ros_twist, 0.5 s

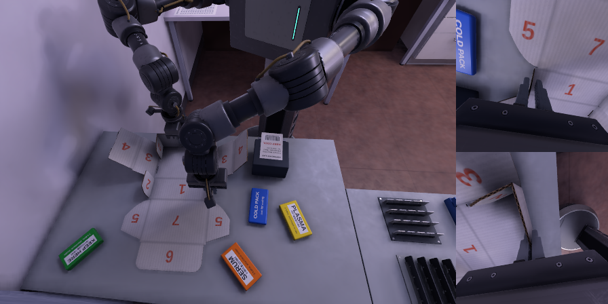R 520 -148 48, 1 1 -100, -86 -51 -1, 3. L 628 74 52, -6 -4 -100, 51 -86 1, 13. Base. Camera 829 312 701, -45 -35 -82, -56 83 -5

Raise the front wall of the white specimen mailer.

right_twist: {linear: {x: 0.000, y: 0.000, z: 0.000}, angular: {x: 0.00, y: 0.00, z: 0.00}}
right_gripper: {position: 0.000}
left_twist: {linear: {x: -0.001, y: 0.001, z: -0.001}, angular: {x: 0.00, y: 0.01, z: 0.00}}
left_gripper: {position: 0.005}
cmd_vel: {linear: {x: 0.000, y: 0.000}, angular: {z: 0.000}}
